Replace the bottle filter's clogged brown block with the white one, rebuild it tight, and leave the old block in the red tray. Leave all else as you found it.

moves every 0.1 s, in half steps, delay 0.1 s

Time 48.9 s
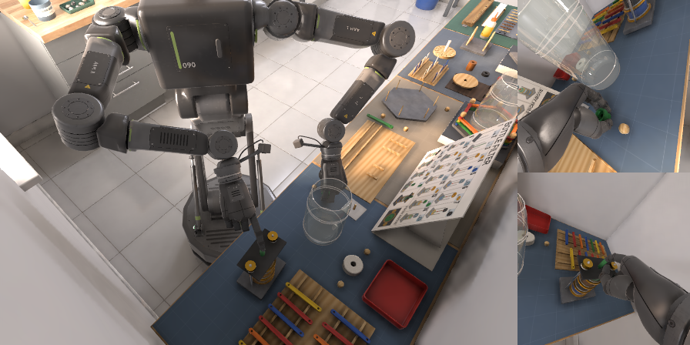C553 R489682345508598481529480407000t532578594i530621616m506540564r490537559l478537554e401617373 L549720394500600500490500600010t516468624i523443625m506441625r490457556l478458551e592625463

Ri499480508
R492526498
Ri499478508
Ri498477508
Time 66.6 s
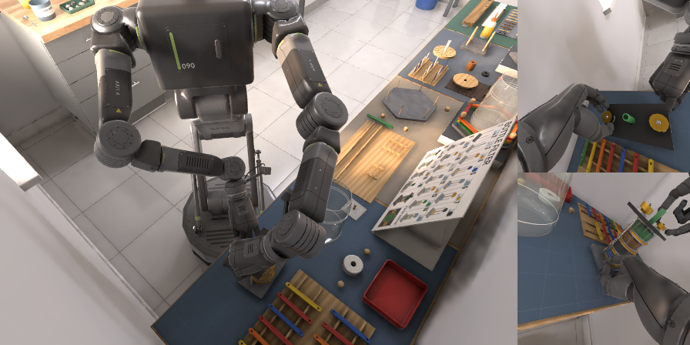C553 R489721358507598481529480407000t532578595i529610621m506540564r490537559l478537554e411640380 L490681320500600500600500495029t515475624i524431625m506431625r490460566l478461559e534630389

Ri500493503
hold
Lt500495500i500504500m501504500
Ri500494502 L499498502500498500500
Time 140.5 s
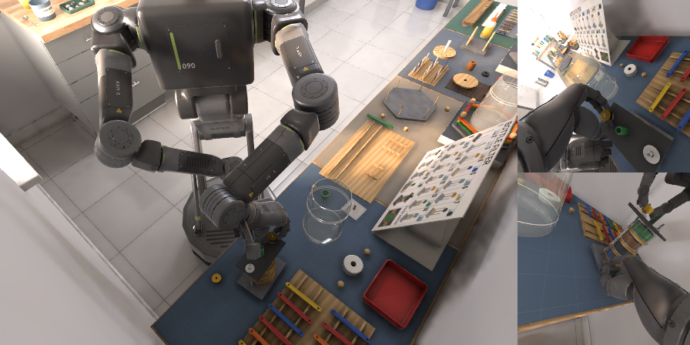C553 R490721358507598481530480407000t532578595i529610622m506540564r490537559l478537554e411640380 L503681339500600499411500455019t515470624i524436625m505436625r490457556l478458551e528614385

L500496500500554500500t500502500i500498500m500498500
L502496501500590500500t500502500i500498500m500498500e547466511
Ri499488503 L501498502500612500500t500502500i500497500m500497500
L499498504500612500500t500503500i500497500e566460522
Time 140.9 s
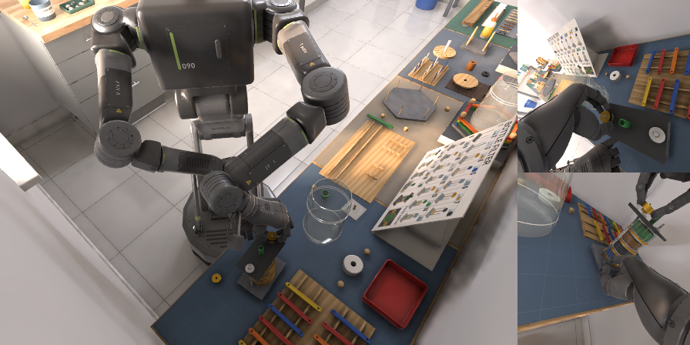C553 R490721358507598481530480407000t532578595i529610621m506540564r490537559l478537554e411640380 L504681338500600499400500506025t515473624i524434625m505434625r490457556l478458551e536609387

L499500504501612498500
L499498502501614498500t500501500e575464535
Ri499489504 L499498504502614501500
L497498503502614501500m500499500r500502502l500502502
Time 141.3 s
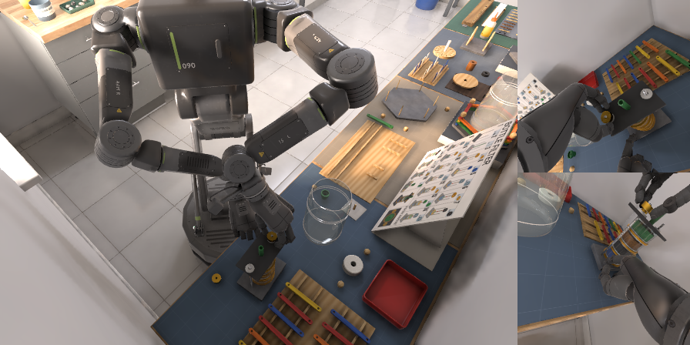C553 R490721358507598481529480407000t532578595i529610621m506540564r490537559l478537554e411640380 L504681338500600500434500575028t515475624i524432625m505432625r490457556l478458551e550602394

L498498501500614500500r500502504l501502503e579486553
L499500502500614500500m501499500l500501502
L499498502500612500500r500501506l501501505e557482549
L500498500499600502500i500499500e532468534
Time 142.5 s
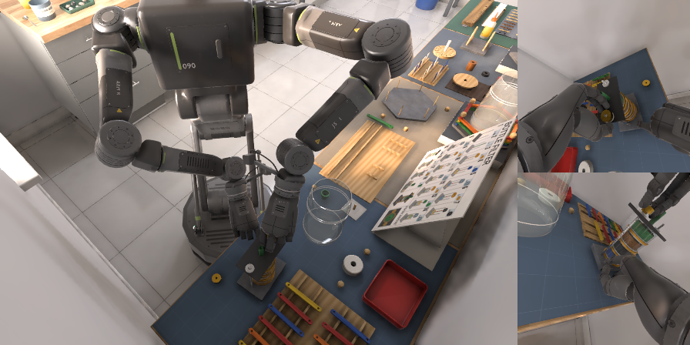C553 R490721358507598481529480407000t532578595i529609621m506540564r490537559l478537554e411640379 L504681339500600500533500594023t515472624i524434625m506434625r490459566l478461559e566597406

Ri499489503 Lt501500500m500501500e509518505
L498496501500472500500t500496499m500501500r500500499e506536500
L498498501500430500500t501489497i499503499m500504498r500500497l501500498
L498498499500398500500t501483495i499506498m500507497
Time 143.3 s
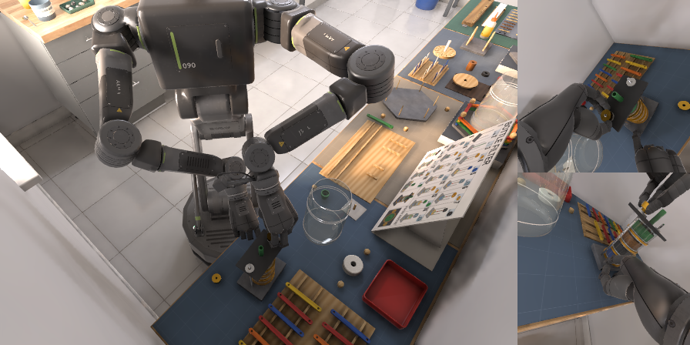C553 R490721358507598481529480407000t532578595i529610621m506540564r490537559l478537554e411640380 L503681339499600500439500579018t514470624i524437625m506437624r490459561l479461556e554607395

L500496500499386498500t504484495l500500498
L500494500501386498500r500500497l500499498e417518463
L500496500500386500500e423520471
L500496500500386500500r499499497l500499498e424510475
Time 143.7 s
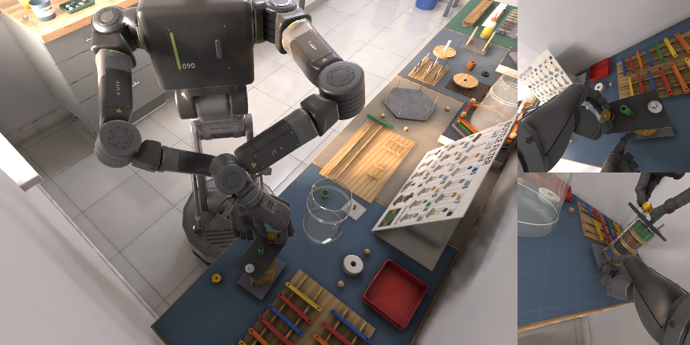C553 R489721358507598481529480407000t532578595i529610621m506540564r490537559l478537554e411640379 L503681339499600500400499503018t514470624i524436625m506437624r491459558l479460553e538611388

L500496500501384498500
Ri498489504 L500496500501412498500
L500496500500454500500r500499499l500499499
Ri498488504
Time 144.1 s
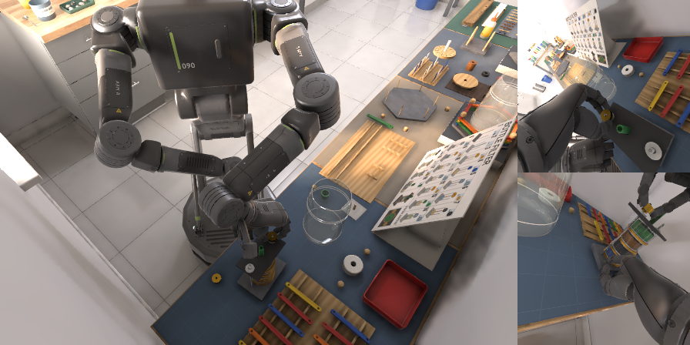C553 R490721358507598481530480407000t532578595i529610621m506540564r490537559l478537554e411640380 L503681339500600500410500456018t514469624i524436625m506437624r490459557l478459552e528615385

Lt503490498i499504499m500503499r500498499l500499499
Lt504489497i499505499m500504499
Lt503491498i499504499m500503499r500499500
Lt501497499i500501499m500501499r500501500
L500496500500512500500t500501500i500499500m500500499
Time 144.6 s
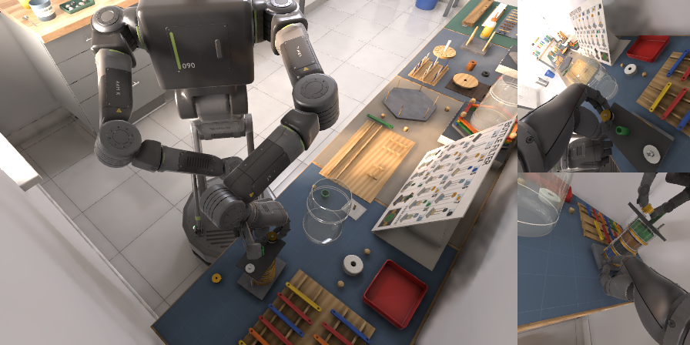C553 R490721358507598481530480407000t532578595i529610621m506540564r490537559l478537554e411640380 L503681339500600500411500455019t514470624i524436625m506436625r490457556l478458551e528615385

L500496500500550500500t500501500i500499500m500499500r500501500e522474504
L499496502500588500500t500502500i500498500m500498500
Ri498487504 L499498502500610500500t500502500i500498500m500498500
L499498504500612500500i500499500m500498500
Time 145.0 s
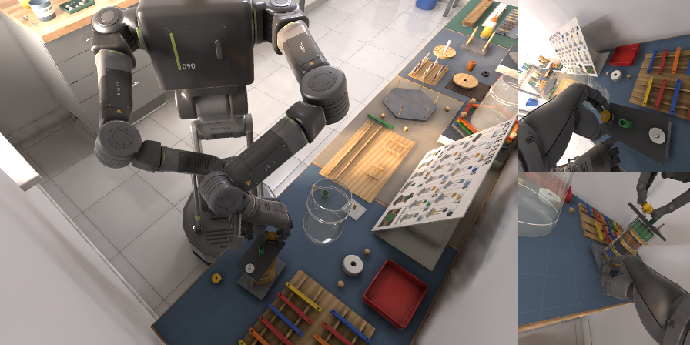C553 R490721358507598481530480407000t532578595i529610621m506540564r490537559l478537554e411640379 L503681338500600500400500504024t514473624i524433625m505434625r490458556l478458551e535609387

L499498502500614500500e569464527
L499500502500614500500t500501500r500500501l500501501
L499500502500614500500e576474539
L499500504500614500500
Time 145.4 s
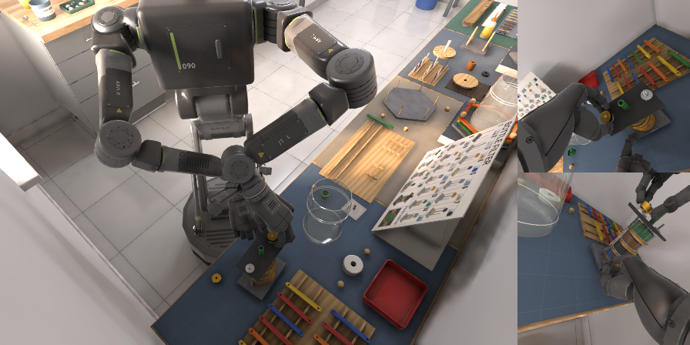C553 R490721358507598481530480407000t532578595i529610621m506540564r490537559l478537554e411640380 L503681338500600500433500574026t514474624i524433625m505433625r490458557l478459552e550603394

L499496502500614500500e579484553
L499500504500612500500
L499498502500608500500t500501500i500499500m500499500r500501502l500500503e559484549
L499498502500600500500i500498500r500501506l501501503
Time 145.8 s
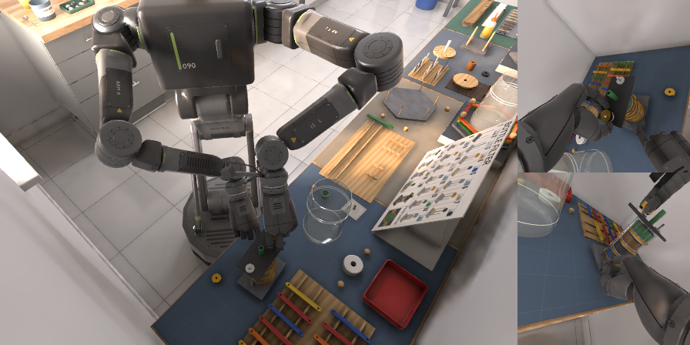C553 R490721358507598481530480407000t532578595i529610622m506540564r490537559l478537554e411640379 L504681339501600500504500600026t514474624i524433625m505432625r490458557l478459552e564600404

L499496498499568502500t501501500m501499500r500501506
L499496498499532502500r500501503l501502503
Lt501501500r500500502l501501503
Lr500500502l501501503
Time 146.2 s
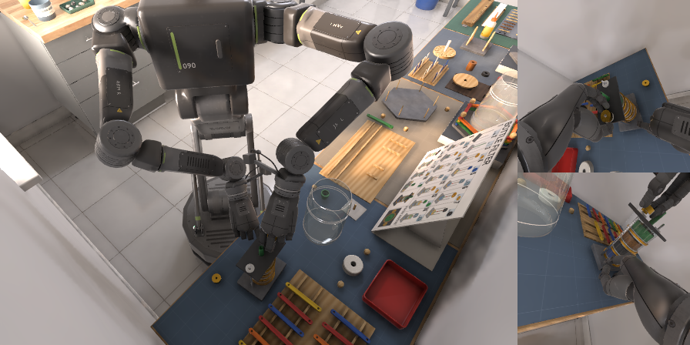C553 R490721358507598481530480407000t532578595i529610622m506540564r490537559l478537554e411640379 L504681339500600500534500594028t515475624i524431625m506431625r490460563l479461557e567598407

Ri498488503 Lr500500502l500500502
Lr500500502l500500502
Lr500500502
L498500501
hold
Ri499488503
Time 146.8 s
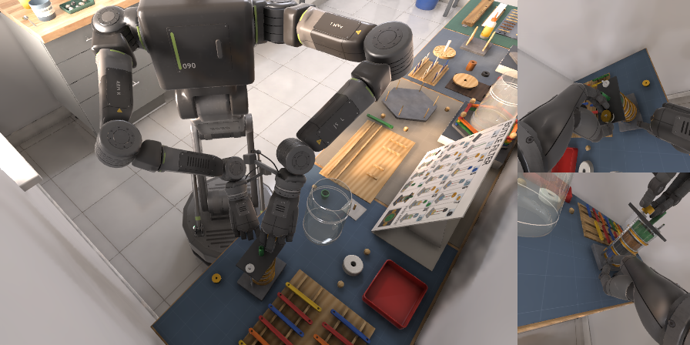C553 R490721358507598481530480407000t532578595i528610621m506540564r490537559l478537554e411640379 L504681339500600500534500594029t515475624i524431625m506431625r490460566l479461559e567598407

hold
Ri499488504
Ri499487504
Lt500496500i500503500m500503500
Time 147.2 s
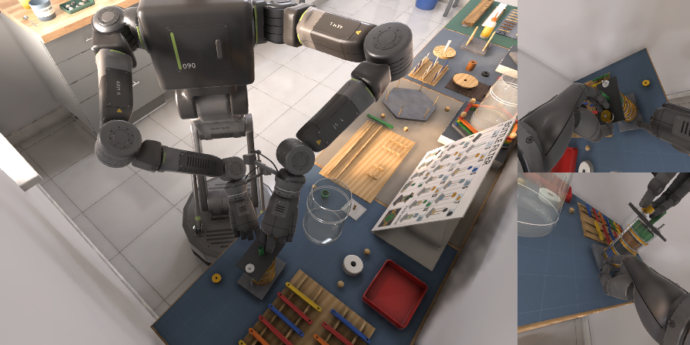C553 R490721358507598481530480407000t532578595i529610621m506540564r490537559l478537554e411640380 L504681339500600500534500594029t515475624i524431625m506431625r490460566l479461559e567598407

Ri499487504 L498498501m500504500
L498498501500498500500
Lt500499500i500503500m500503500
Ri498488504 L498498501500482500500i500499500m499500500
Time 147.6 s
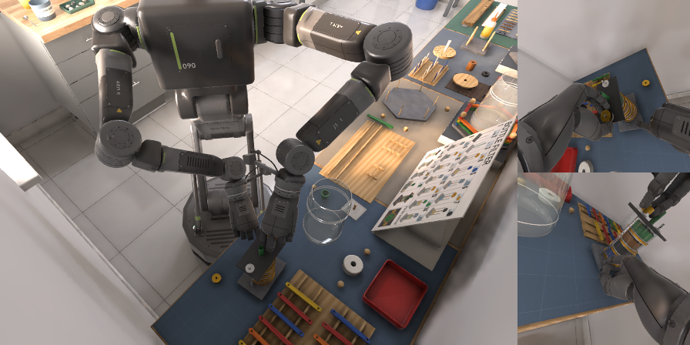C553 R490721358507598481529480407000t532578595i529610621m506540564r490537559l478537554e411640380 L504681339500600500533500594023t515473624i524434625m506435625r490460566l479461559e567598406

L498498501500442500500t501492498i499502499m500503499r500500498l500500499e491530487
L498498501500406500500t501486496i499504499m500505498r500500497l501500497
L496498501498388499500t501484495i499506498m500507497
L496496499498384499500t502486496i499507499m500508497r500500497e426518443
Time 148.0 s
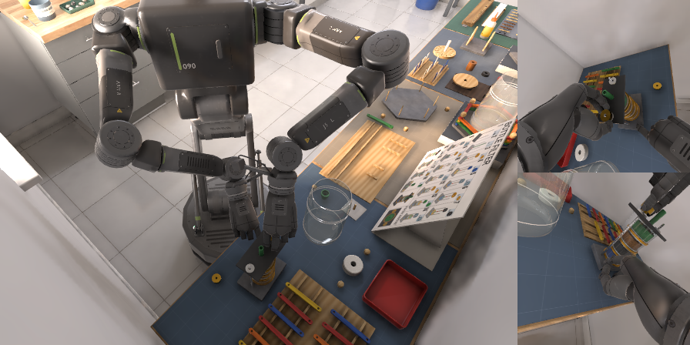C553 R490721358507598481529480407000t532578595i528610621m506540564r490537559l478537554e411640379 L504681339499600500490500600019t515470623i523435624m506436625r490460564l479461558e562604402

L499496498499384498500r500500497l501500497
L499496498501386498500e415516448
L498496499501382498500t503485496r500500497e411514453
Ri499488503 L500496500501384498500m499506498r500500497l500500498
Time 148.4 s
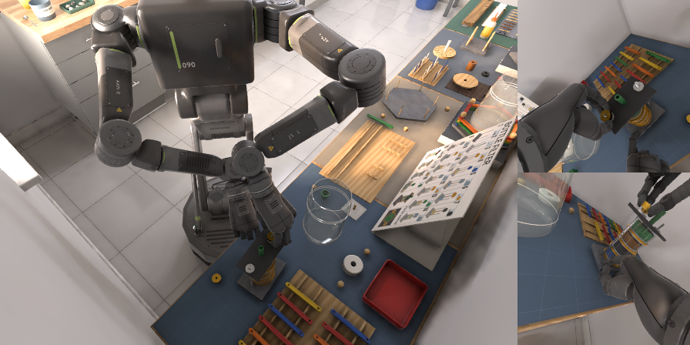C553 R490721358507598481530480407000t532578595i528610622m506540564r490537559l478537554e411640379 L503682339499600500422500563018t514470624i523437625m507437624r490460561l480461555e546607391

L500496500501386498500e420526468
L499496502500384500500e422522473
L499496502498384499500r499499498l500499499
L499496502500400500500
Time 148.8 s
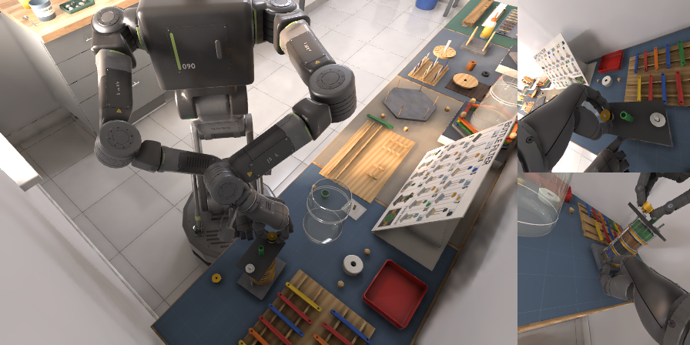C553 R489721358507598481529480407000t532578595i529609621m506540564r490537559l478537554e411640379 L503681339500600500401500489018t515470624i523436625m506436625r491460558l479461553e531612386

L499496502500442500500
Lt503486496r500499499l500499499
L499496502500498500500
hold
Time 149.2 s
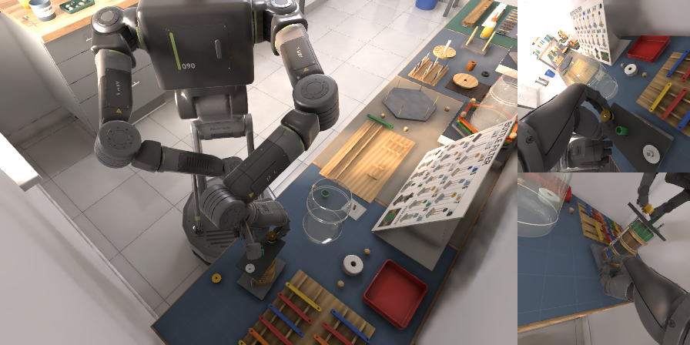C553 R490721358507598481529480407000t532578595i529609621m506540564r490537559l478537554e411640379 L503681339500600499411500454018t515469624i523436625m506436625r490459557l479460552e528615385

Lt502486496r500499499l500499499
Lt502488497i499505498m500506498l500499500
Ri498489503 Lt501495499i500502499m500502499
L500496500500504500500t500501500i500499500m500499500r500501501l500501501
L500496500500538500500t500501500m500499500e514478502
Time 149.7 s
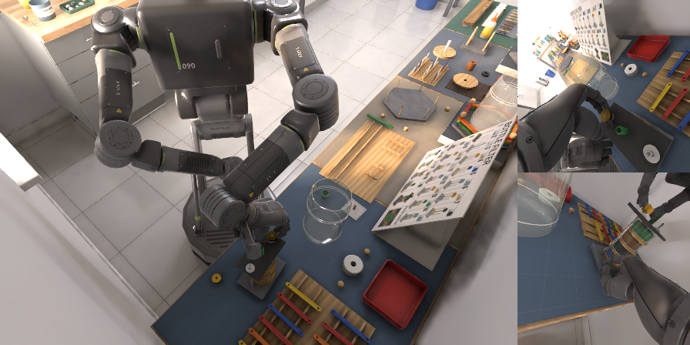C553 R490721358507598481530480407000t532578595i529609621m506540564r490537559l478537554e411640380 L503681339500600500411500455020t515470624i523435625m506435625r490458556l478459551e528615385

L500498500500578500500t500502500i500498500m500498500
L499498502500606500500t500502500i500498500m500498500
Ri499490504 L499498504500614500500t500502500i500497500m500498500
L501498502500614500500t500502500e569462527
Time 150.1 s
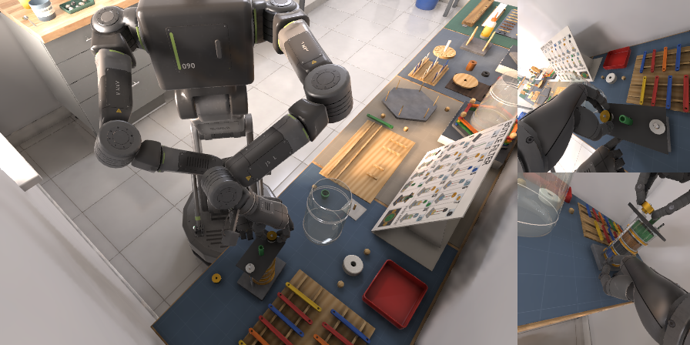C553 R490721358507598481530480407000t532578595i528609621m506540564r490537559l478537554e411640380 L503681339500600500401500517025t515473624i523433625m506433625r490459557l478460552e537608388

L499500502500614500500i500499500
Ri499490503 L499498502500612500500
Ri499491503 L499498502500614500500e579480544
L499498502500614500500t500501500m500499500r500500502l500500503
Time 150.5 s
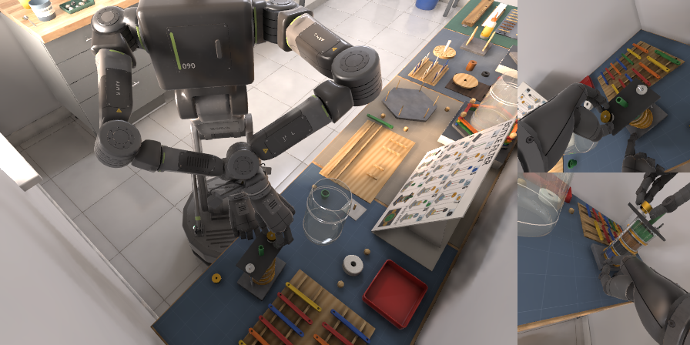C553 R490721358507598481530480407000t532578595i528610622m506540564r490537559l478537554e411640380 L503681339500600500443500582027t515474624i523432625m506432625r490459557l478460552e553603395

L499498502500612500500e573482553
L499500502500608500500l501500502
L498498501500606500500i500499500r500500502l501500502e547484542
Ri500491502 L498496499499580502500
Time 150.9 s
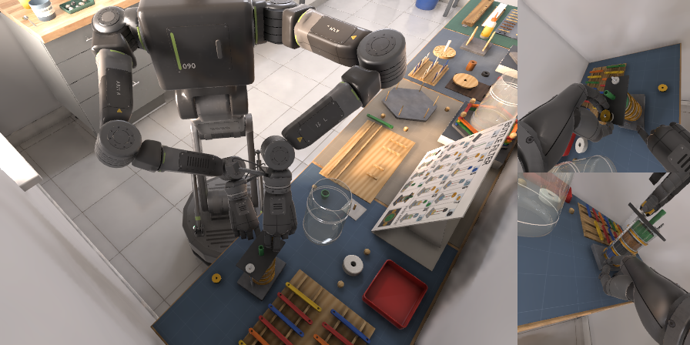C553 R490721358507598481529480407000t532578595i528610622m506540564r490537559l478537554e411640379 L503681339501600500516500599028t515475624i523432625m506431625r490459559l478460555e565599405

Ri500492502 L501498496499542502500r500500502
Ri500491502 L499498498r500500502l500500502
Lm501500500
Ri500491503 Lr500500502
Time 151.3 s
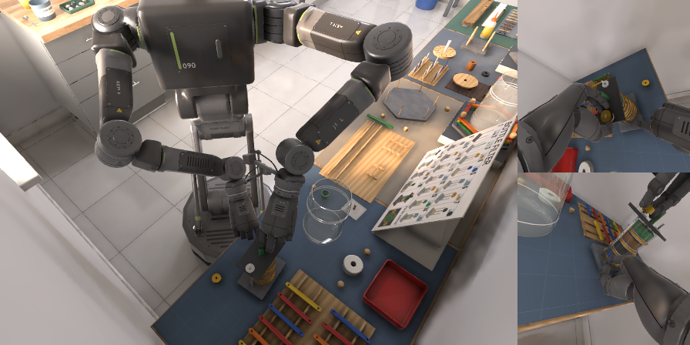C553 R490721358507598481529480407000t532578595i529610621m506540564r490537559l478537554e411640380 L503681339500600500534500594029t515475624i523431625m506431625r490459562l478460557e567598406

Lt500498500i500502500m500503500r500501504l501501503
Lt500496500i500504500m500505500
L500498500500498500500m500505500
Lt500501500i500504500
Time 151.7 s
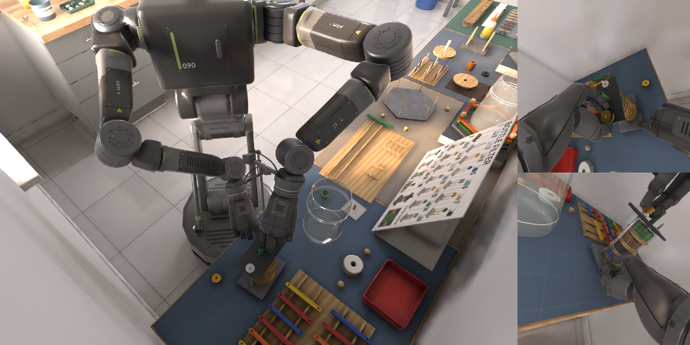C553 R490721358507598481529480407000t532578595i529610621m506540564r490537559l478537554e411640380 L503681339500600500533500594023t515473624i523434625m506435625r490460566l479461560e567598407

L498498501500490500500t500499500i500499500m500501500
L498500501500454500500t500492498i500502499m500503498r500499498l500500498e494530490
Ri500490503 L498500501500416500500t501486496i499504498m499505497r500500497
L496498501500392500500t501488497i500504499l501500497
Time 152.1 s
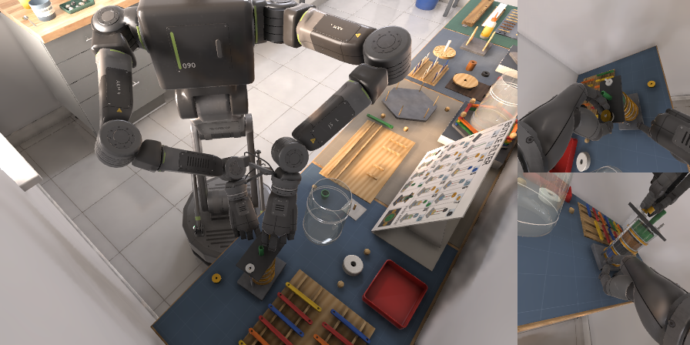C553 R490721358507598481529480407000t532578595i529610621m506540564r490537559l478537554e411640380 L504682339500600500505500600019t514471624i523436624m506437624r490460564l479461558e566603405

L496496499498386499500t502488497i499504499m500505498r500500497l501500497e434516447
Ri500490504 L496494499499384498500t503487497i499505499m500506498r500500497
L496494499499386498500t503486496l500500498e413514445
L496496499501384498500t503485496i499507499m500507498r500500497l500500498e412510451
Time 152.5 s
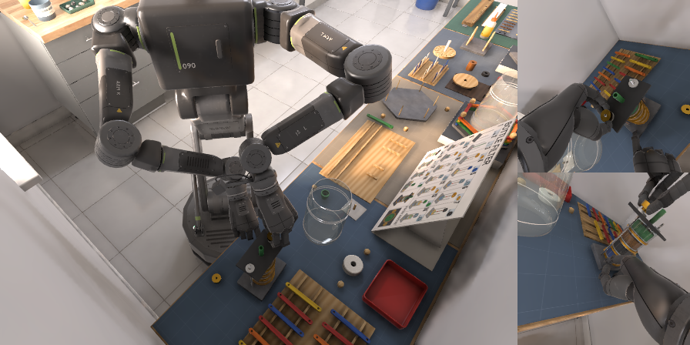C553 R489721358507598481529480407000t532578595i530611621m506540564r490537559l478537554e411640379 L504681339500600500433500575018t514470624i523436625m506437624r491460561l479461555e552606394

Ri499490503 L498496499500384500500i499507498m500508498l500500498
Ri498489503 L498496499500382500500r500500497l500499498e416524465
L498496501501384498500t504485496r499499498l500499498
L498496501501384498500e425524478
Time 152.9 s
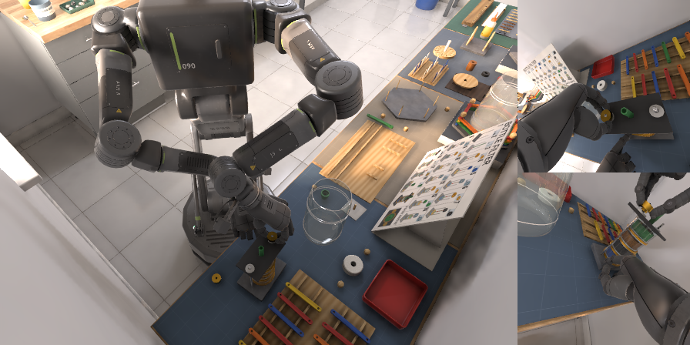C553 R490721358507598481529480407000t532578595i529610621m506540564r490537559l478537554e411640380 L503681339500600500400500495018t514470624i523437625m506438625r490460558l479460553e536611387

L498496501500392500500
L498496501500428500500r500499499l500499499
L499496502
hold
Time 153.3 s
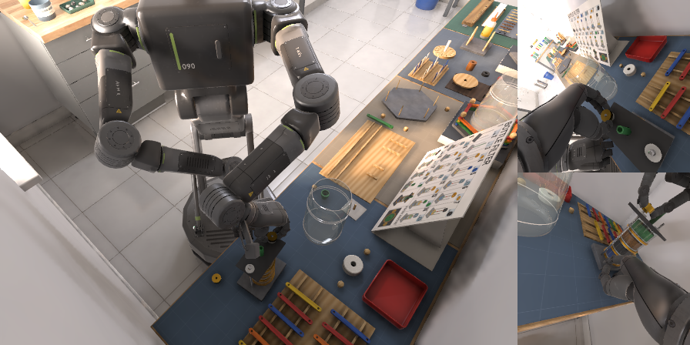C553 R489721358507598481529480407000t532578595i529610621m506540564r490537559l478537554e411640379 L503681339500600500411500455018t515470624i523436625m506438625r490459557l478459552e528615385

Lr500499499l500499499
hold
Ri499489504 L500496500t501492498i500504499m500504498
Lt499500500i500501500m500501500r500501501l500501501
Ri498488504 L500496500498524499500t500501500i500499500m500499500
Ri498488503 L500496500498566499500t500501500i500498500m500498500e533476507
